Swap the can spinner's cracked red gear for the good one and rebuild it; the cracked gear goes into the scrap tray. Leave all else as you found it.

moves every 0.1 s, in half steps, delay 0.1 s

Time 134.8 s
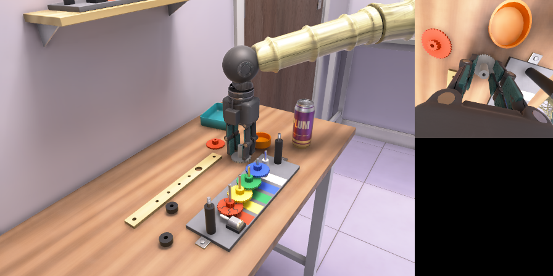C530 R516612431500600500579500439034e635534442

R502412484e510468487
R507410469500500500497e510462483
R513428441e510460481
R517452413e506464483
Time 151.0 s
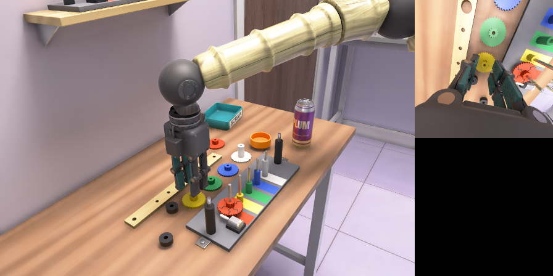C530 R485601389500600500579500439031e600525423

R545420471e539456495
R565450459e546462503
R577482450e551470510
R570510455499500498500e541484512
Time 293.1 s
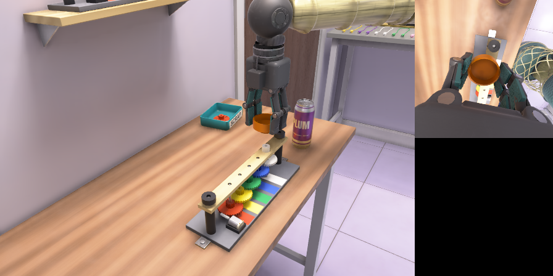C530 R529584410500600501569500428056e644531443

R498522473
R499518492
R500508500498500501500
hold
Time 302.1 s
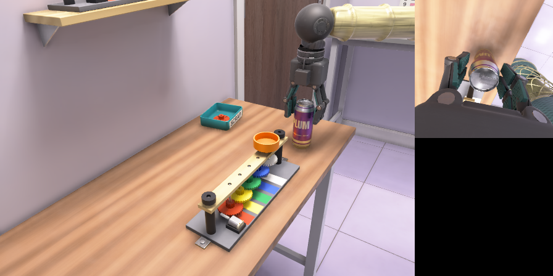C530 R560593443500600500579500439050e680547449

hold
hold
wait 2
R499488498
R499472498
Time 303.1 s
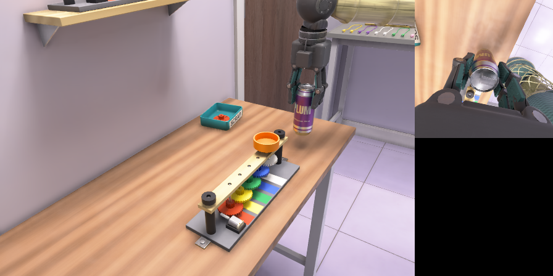C530 R559577441500600500579500439049e677540447

R472410468e462454485
R463420455e451454485
R451436442e442456484
R443458432e436460485
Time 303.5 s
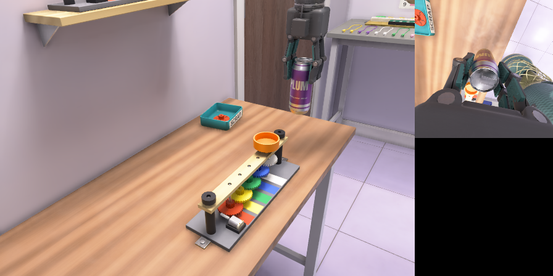C530 R551560432500600500579500439049e668530444

R436478426e431466484
R433494423e429472483
R434504421e429476483
R435508425e431480482
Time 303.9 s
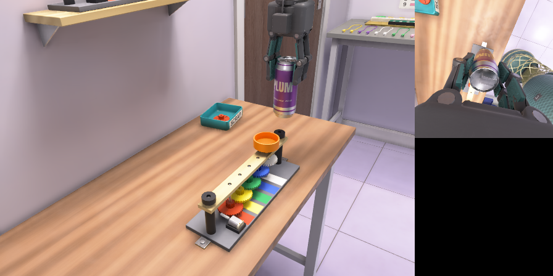C530 R537557416500600500579500439049e652524440

R448514439e443488486
R463522455e460498492
R482520477
R495514493
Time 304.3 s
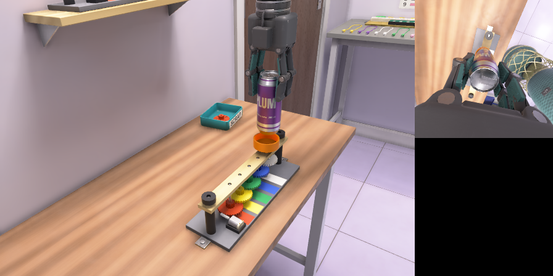C530 R528561406500600500579500439049e643522438

R500508500
hold
hold
hold
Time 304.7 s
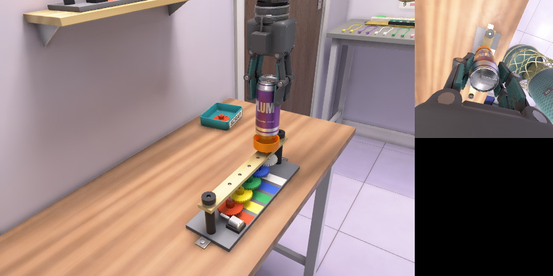C530 R528562406500600500579500439049e643523438

R500510500
R500520500
R500524500
R500520500
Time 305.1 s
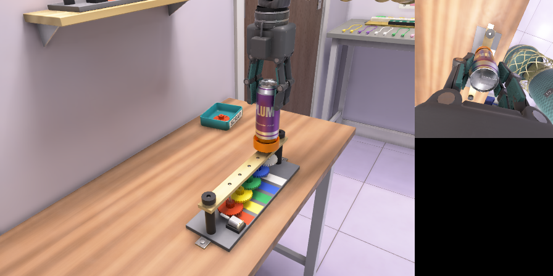C530 R528566406500600500579500439049e643524439

R500516500
R499514498
hold
hold
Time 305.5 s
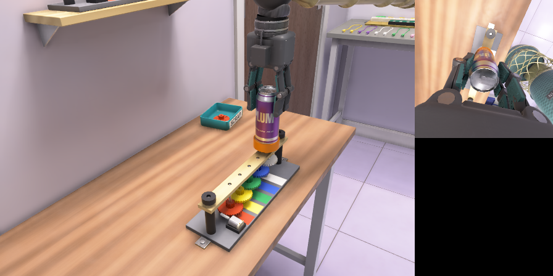C530 R528568406500600500579500439049e644524439

hold
R500502500500500500523
hold
hold
hold
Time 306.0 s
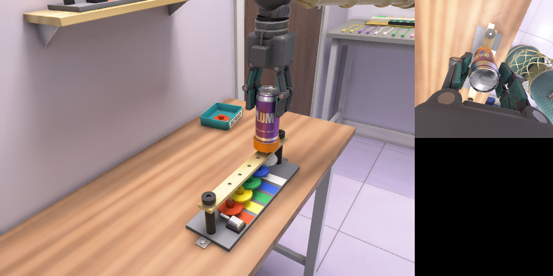C530 R529569406500600500579500439074e644525439

hold
hold
R499478498e496498500
R499454498e495488493
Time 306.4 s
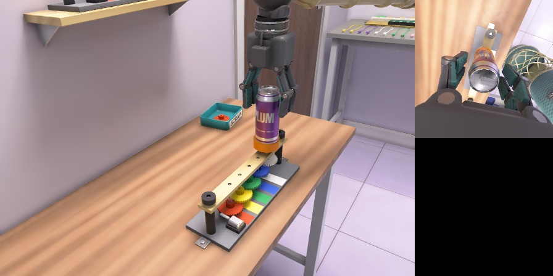C530 R528567406500600500579500439073e643525439

R499436498e497476486
R503428497500500500517e497472482
R510426487e502470482
R522428474e508468482
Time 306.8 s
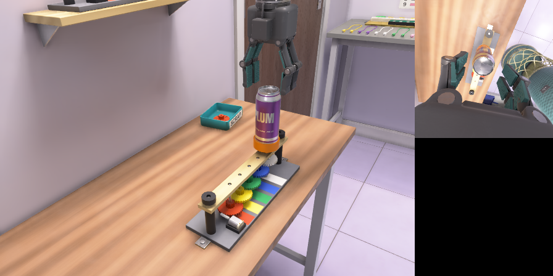C530 R529552405500600500579500439086e643519436

R535444454e519470484
R545462441e525476488
R540478450
R528486467
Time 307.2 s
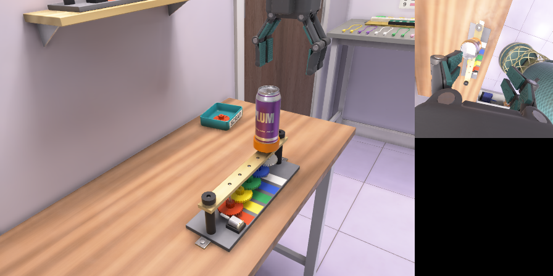C530 R538543394499600501579501439090e648513433

R515496483499500498500
R504500494
hold
hold
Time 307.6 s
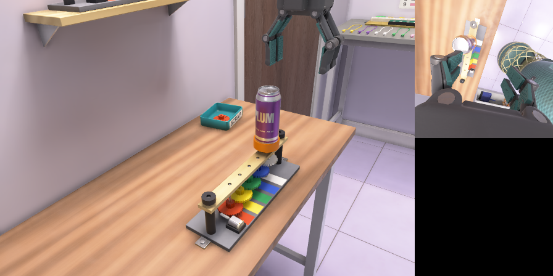C530 R540542392500600500579500439090e649513433

hold
hold
hold
hold
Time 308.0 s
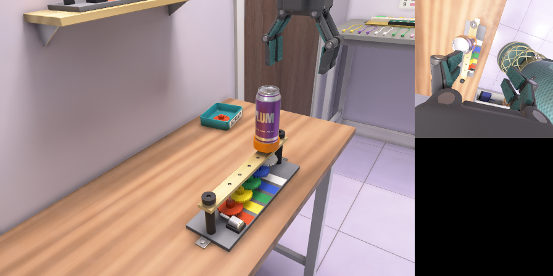C530 R540542392500600500579500439090e649513433

hold
hold
hold
hold
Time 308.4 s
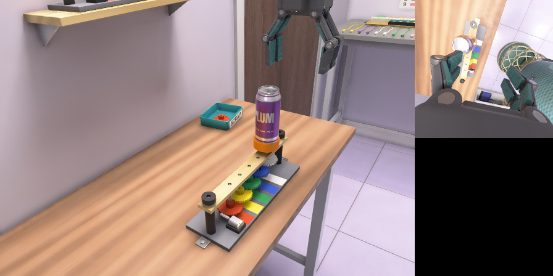C530 R540542392500600500579500439090e649513433

done
